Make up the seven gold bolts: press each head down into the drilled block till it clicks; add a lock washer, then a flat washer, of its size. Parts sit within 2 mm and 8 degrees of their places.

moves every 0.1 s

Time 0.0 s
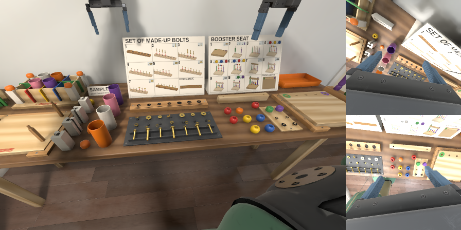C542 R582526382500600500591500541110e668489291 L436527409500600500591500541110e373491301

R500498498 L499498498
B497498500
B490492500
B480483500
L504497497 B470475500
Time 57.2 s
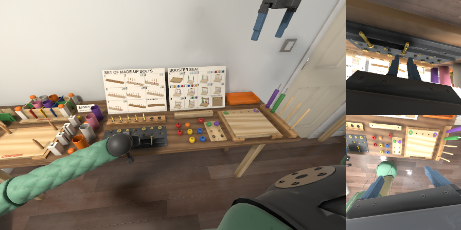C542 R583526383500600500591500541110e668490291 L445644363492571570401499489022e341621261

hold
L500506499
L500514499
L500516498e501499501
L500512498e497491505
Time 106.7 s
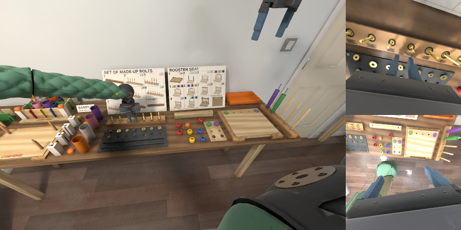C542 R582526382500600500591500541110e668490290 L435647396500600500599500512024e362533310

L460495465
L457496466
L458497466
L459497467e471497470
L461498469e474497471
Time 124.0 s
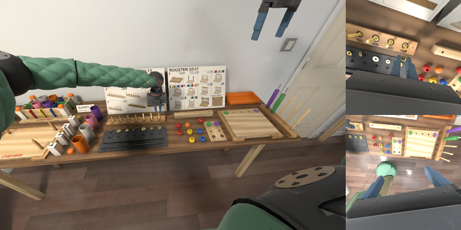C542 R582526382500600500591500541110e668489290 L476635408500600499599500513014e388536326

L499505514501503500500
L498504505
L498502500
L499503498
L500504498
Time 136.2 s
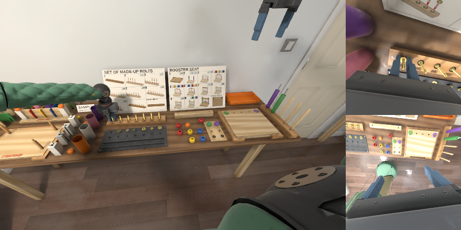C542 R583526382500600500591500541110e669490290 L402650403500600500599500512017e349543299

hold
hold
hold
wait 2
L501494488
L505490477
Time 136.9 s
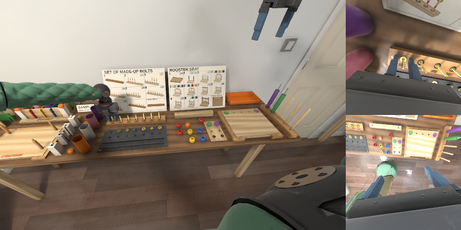C542 R583526382500600500591500541110e669490290 L402649401500600500599500512027e348542298

L520487470
L538489469e504492503
L550492472e512492511
L552496476e516495515
L542500482e515501515
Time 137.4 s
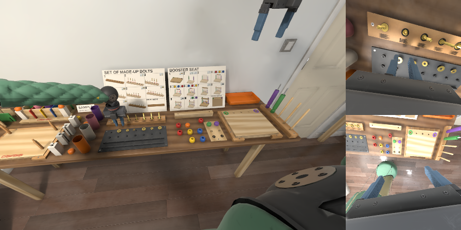C542 R583526382500600500591500541110e669490291 L421645388500600500599500512027e349536299

L529502487e512503512
L513502492e508504508
hold
L500498498
hold
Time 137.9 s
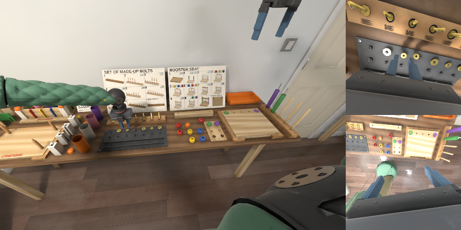C542 R582526382500600500591500541110e668489290 L429646385500600500599500512027e351536301

hold
hold
L500506499
L499513499
L499514498
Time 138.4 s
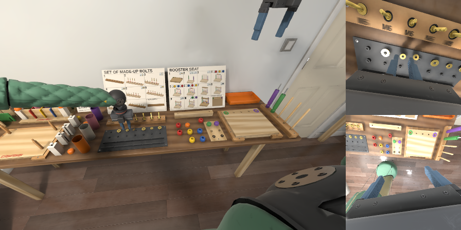C542 R582526382500600500591500541110e668490290 L429649385500600500599500512027e351537302

L499510499
L500505499
hold
L500499499
L500499499500500500473
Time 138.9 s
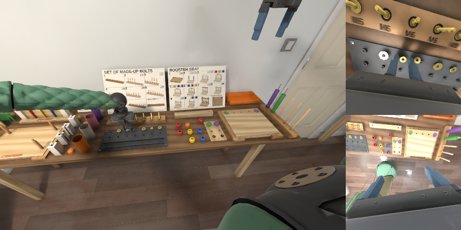C542 R583526382500600500591500541110e668490290 L429652385500600500599500512027e352540302

hold
hold
hold
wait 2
L498487500
L495475503
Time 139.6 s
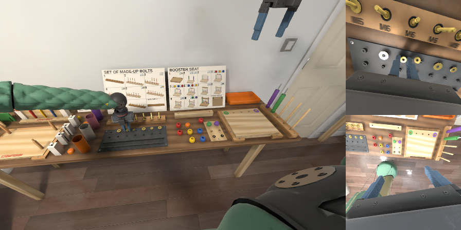C542 R583526382500600500591500541110e668490290 L429651385500600500599500512017e352539302

L483466513e498487496
L471468523e499492498
L466471533e501496500
L469480536e507503507
L481493531
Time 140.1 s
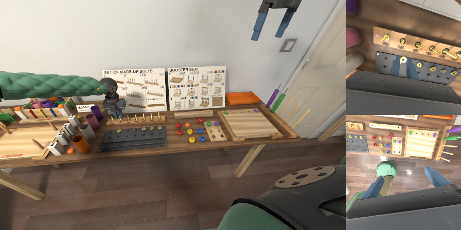C542 R582526382500600500591500541110e668490291 L416637398500600499599500512017e351534300

L492504522
L498507512501500500500
L499504504
L500503498
L500503497
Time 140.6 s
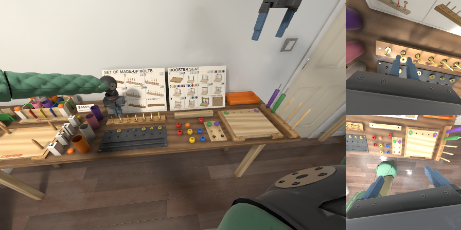C542 R583526382500600500591500541110e668490290 L414639404500600500599500512017e353537302

L500504498
L500504500
hold
hold
hold
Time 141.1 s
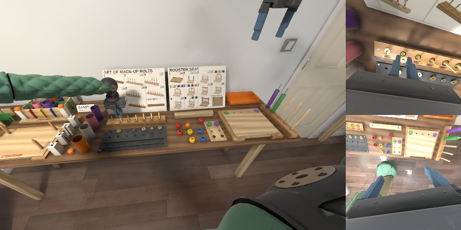C542 R583526382500600500591500541110e669490290 L414642404500600500599500512017e353538303

L499498498
hold
hold
L500507499
L500516499
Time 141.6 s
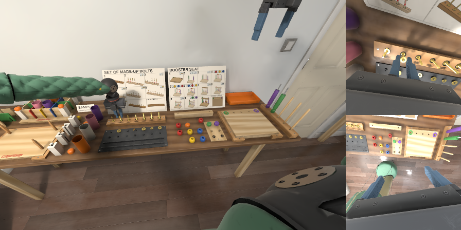C542 R583526382500600500591500541110e668490290 L414644404500600500599500512017e353539303

L500519499
L499516499
L499510498
L500504498501500500510
hold
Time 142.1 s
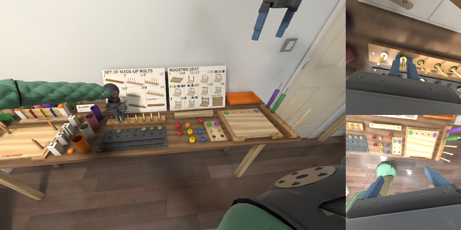C542 R583526382500600500591500541110e669490290 L415650404500600500599500512027e354543304

L500499499500500500500
L499499499
hold
hold
hold
L500494489e500498500
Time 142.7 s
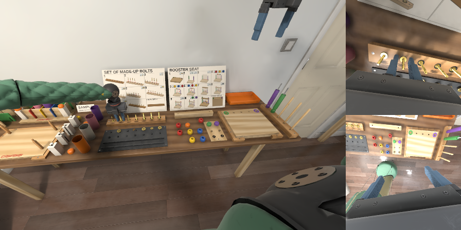C542 R583526382500600500591500541110e669490290 L414650404500600500599500512027e354544304

L503490480500497500500e496491495
L512487474500484500500
L523489474500469500500
L528491478500458500500
L530495483500454500500e514490511
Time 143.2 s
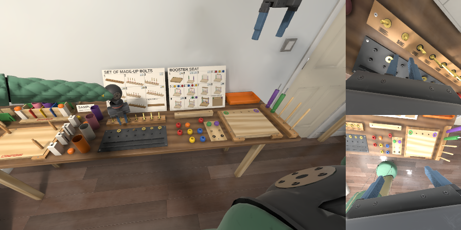C542 R583526382500600500591500541110e669490290 L424645393500600500583500555027e352536302

L531497486500452500500e518490514
L532496487500452499500e518492514
L527499487500463499500
L522501489500476500500
L513501492500487500500
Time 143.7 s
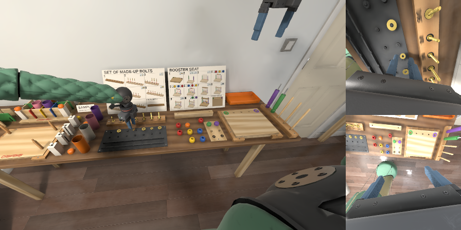C542 R582526382500600500591500541110e668490290 L438646387500600500533500594027e359531307

hold
L500499499
hold
L500499499
L500505499
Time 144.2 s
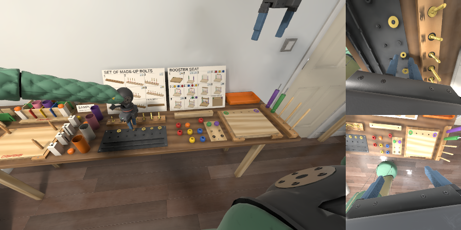C542 R582526382500600500591500541110e668490290 L439646387500600500531500595027e359531307

L500514499
L500518499
L500515499
L499509499
L499503499
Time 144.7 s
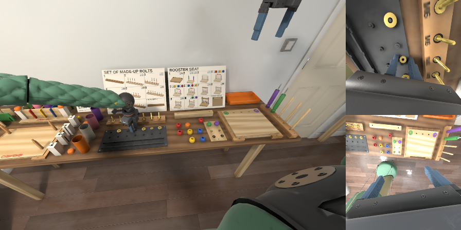C542 R582526382500600500591500541110e668490290 L439654387500600500531500595027e360536309

hold
hold
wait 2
L499499499500500500488
hold
hold
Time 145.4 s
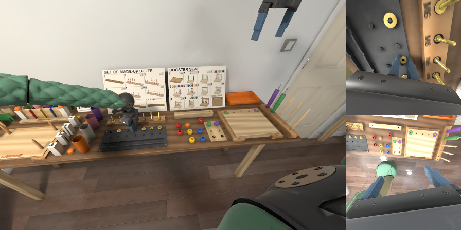C542 R582526382500600500591500541110e668490290 L439654387500600500531500595017e360536309

hold
hold
L500499498500500500497
hold
hold
L498498499
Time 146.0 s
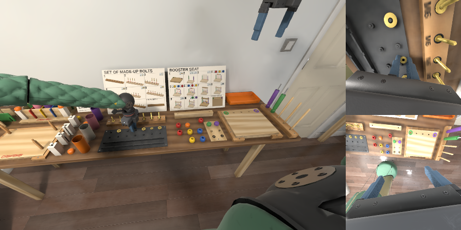C542 R582526382500600500591500541110e668490290 L439654387500600500531500595017e360536309

L496498500
L495498500
L496499499500500500510
L498499499
hold
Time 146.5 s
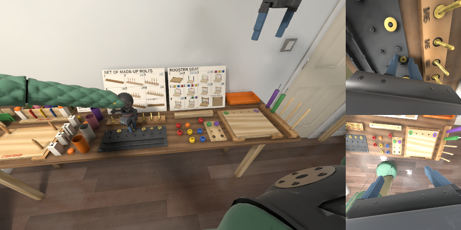C542 R582526382500600500591500541110e668490290 L437654387500600500531500595027e360536308

L500498499
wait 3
L500500499
L500501498
hold
hold
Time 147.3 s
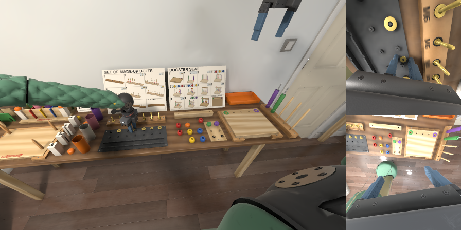C542 R582526382500600500591500541110e668490290 L437654387500600500531500595028e360537308

L500500499500500500492
hold
hold
hold
L500500498500500500496
hold
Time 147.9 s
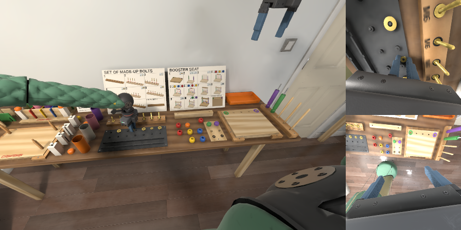C542 R582526382500600500591500541110e668490290 L437654387500600500531500595017e360537309

hold
hold
L499488499e503497502
L498477500500504500500e501490499
L493469506501521500500e498492497
L489468512500540500491e495501496
